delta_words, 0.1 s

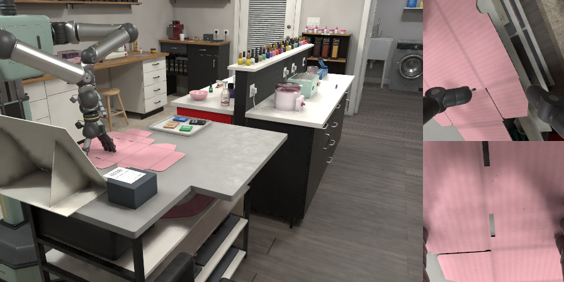R -458 571 1312, 5 100 -1, 43 -1 90, 126, tips 0 -77 144, 23 75 146, 0 75 146, -23 74 147. L -533 513 1566, 23 91 -34, -44 41 80, 51, tips 0 41 140, 23 -103 129, 0 -27 131, -23 -102 129. Base. Camera 588, 0 36 93, 100 -1 0

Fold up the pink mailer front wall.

R left 1 down 18 tipnear 1 close 7t500509504i500494502m500498501r500500500 L left 3 down 14 near 5 tipnear 3 ccw 5 tipright 1 close 10t500490488i500500500m500502500r500500500 B500500500
